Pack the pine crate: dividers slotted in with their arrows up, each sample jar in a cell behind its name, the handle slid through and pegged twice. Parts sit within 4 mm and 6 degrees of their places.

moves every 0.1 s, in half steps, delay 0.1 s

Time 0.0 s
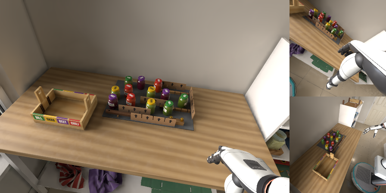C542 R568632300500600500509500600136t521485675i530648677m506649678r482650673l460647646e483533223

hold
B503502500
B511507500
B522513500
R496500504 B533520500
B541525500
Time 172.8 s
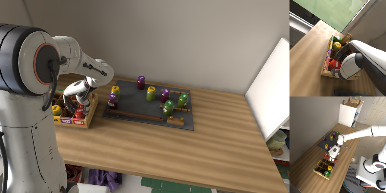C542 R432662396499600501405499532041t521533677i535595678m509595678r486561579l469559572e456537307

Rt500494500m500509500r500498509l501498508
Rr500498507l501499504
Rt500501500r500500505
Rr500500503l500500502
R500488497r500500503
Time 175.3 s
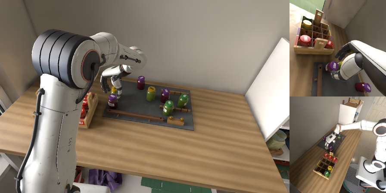C542 R469657427499600500421500561060t521526677i534607678m509607678r486557594l470555585e468546324

hold
R501498499
R501504499t500505500i500494500m500495500
R501516499
R500526497t500505500i500494500m500495500
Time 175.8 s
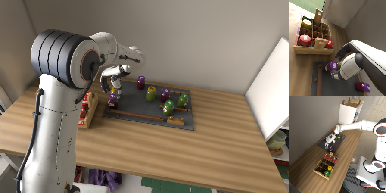C542 R469657427500600500421500561057t521527677i534606678m509606678r486557594l470555585e468546324

R500526497t500504500i500494500m500495500
R500516497t500504500i500494500m500495500
Rt500504500i500494500m500495500
R501500499t500505500i500494500m500495500
Rt500505500i500493500m500495500
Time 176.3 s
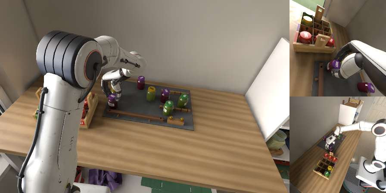C542 R469662427500600500421500561041t521534677i534595678m509597678r486557594l470555585e469547326

Rt500500499i500499499m500495500
Rt500507498i499495498m500498499r500500499l500500499
Rt501518496i498491497m500494497r500501496l500500497
Rt502527494i498487497m499491496r500500496l501500496
Rt502525494r500500496l501501496
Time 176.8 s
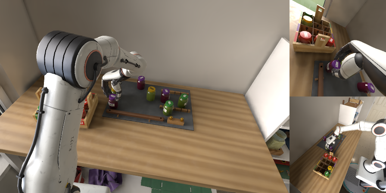C542 R469662427500600500421500561036t521536676i534592678m509593678r486557592l470555583e469547326

Rr500500496l501501496
R499490499i498487496m500490496r500500496l501501496
R499476499r500501496
R500456497t503525493i498486496r500501496l500501497
R501438499t503528492i498485496m500488496r500501496l500501497
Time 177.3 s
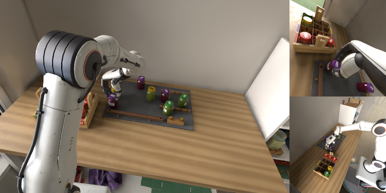C542 R469661427500600500421500561034t521537677i534592678m509593677r486557586l470557577e469547325

R501420499r499501496l500501497
R500410497
R494406495500502500500r499502498l500501498
R484406491500506500500
R464414480497512500500
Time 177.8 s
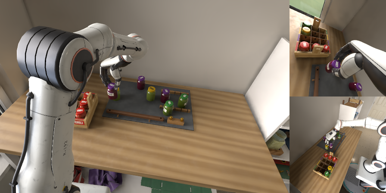C542 R468640427500600501421499562034t521537677i534592678m509593678r486559581l469558573e466542317

R441430466497520500500r500502499
R421452456500526500500
R409470448500530500500
R405484446500532500500
R403492445500530500500
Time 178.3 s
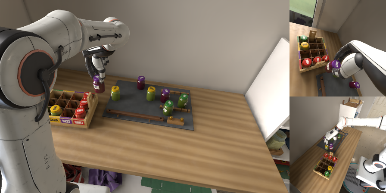C542 R451624417500600500436500577034t521537677i534592678m509593678r486561579l469559572e456535297

R403502445501526501500
R408520446501522501500
R416540452499514501500
R425554457499506501500
R441556466
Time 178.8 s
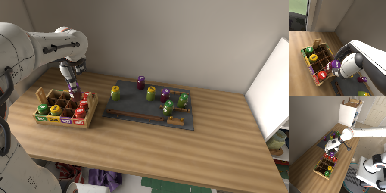C542 R426629403500600500455500589034t521537677i534592678m509593678r486561579l469559572e453533277

R457544476
R475526485
hold
R500498497
hold
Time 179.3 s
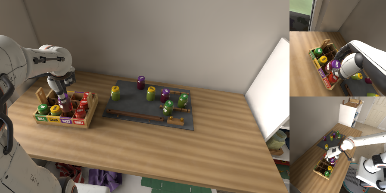C542 R416639397500600500455500589034t521537677i534592678m509593678r486561579l469559572e454534277

hold
R503514500501502501500
R503530500
R501538499501500501500
R501538499
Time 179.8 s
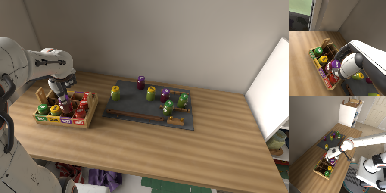C542 R416642397499600500456499590034t521537677i534592678m509593678r486561579l469559572e453533278

R501540499501500501500
R501542499
R501550499
R501554499
R501542499
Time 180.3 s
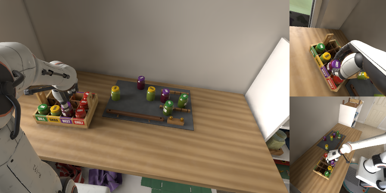C542 R416655397499600501456499590034t521537677i534592678m509593678r486561579l469559572e452534285

R501526499t504528492m499488495
R501510499
hold
hold
hold
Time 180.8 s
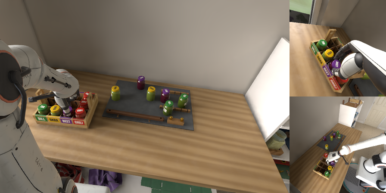C542 R416662397499600501456498590034t522537677i534592678m508593678r486561579l469559572e451534290

R501500499t502514497i499492498m500494498
Rt499500500i500499500m500499500
Rt500499500i500501500m500501500
Rt500499500i500502500m500502500
Rt500499500i500502500m500502500
Rt500498500i500503500m500502500
Rt500492500i499510500m500508500r500498505l500500503
Rt500490500i499512500m500511500l500498505
